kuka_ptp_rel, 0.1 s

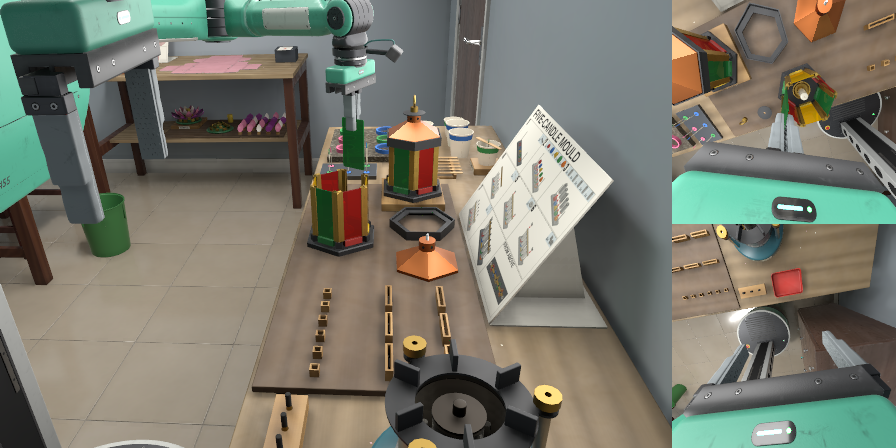R joints 125 67 -101 130 -67 98 -118, 404 -296 433, 0 0 -100, 0 -100 0, 110. L joints 71 69 -71 106 84 -93 5, 539 419 255, 1 0 -100, -51 -86 0, 2. Torso joints 732. Base. Camera 594 -660 575, -8 89 -45, 100 7 -3

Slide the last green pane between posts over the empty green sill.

L: PTP_REL {A1 -0.67, A2 -0.12, A3 -0.23, A4 -0.11, A5 -0.49, A6 0.75, A7 0.02}
L: GRIP(0.0)
